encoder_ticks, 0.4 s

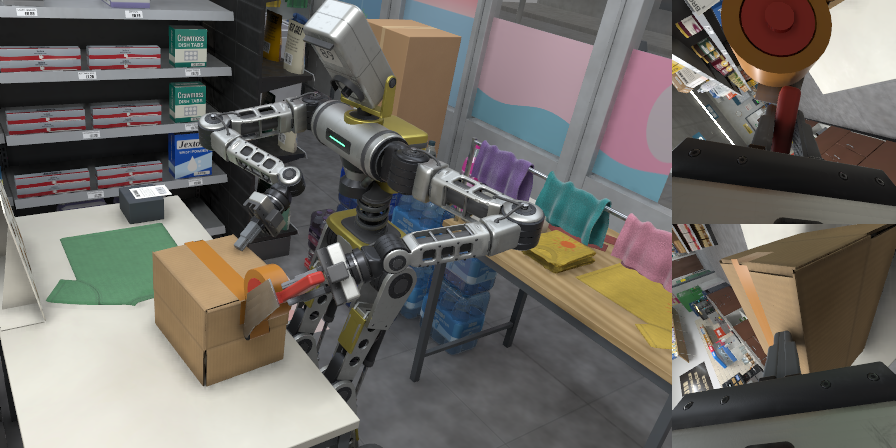R joints 82 10 -103 122 -161 88 16, 404 79 217, 77 31 -56, -57 -7 -82, 0. L joints 92 108 -102 123 -93 14 45, 443 400 294, 89 -26 -38, -8 73 -68, 22. Torso joints 450. Base. Camera 941 1236 956, -51 -73 -46, -85 51 12
2978,2157,877,3435,221,3044,2232,0,3091,3271,890,3444,985,2209,2558,22,450,0,0,2048

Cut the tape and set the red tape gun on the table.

2975,2159,876,3430,225,3030,2230,0,3265,3307,718,3354,1414,2241,2138,0,450,0,0,2048
